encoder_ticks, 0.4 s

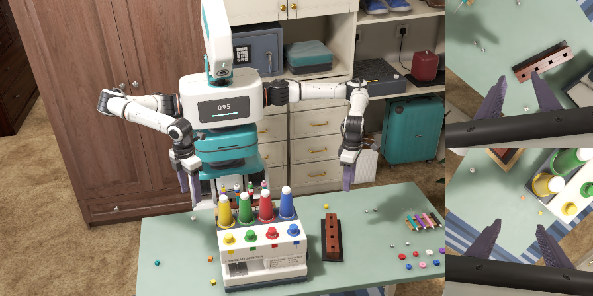R joints 127 33 -118 97 -61 81 112, 464 -166 337, 1 1 -100, 85 52 1, 70. L joints 88 80 -86 107 -90 92 -99, 400 428 232, 0 0 -100, 82 -58 0, 50. Torso joints 394. Base. Camera 1663 -105 1270, -84 5 -54, 11 99 -9
3489,2427,702,3150,1355,2967,3323,70,3050,2962,1073,3261,1030,3097,921,50,394,0,0,2048

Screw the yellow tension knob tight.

3511,2473,698,3198,1354,2982,3326,70,3051,2962,1073,3262,1029,3098,922,50,394,0,0,2048
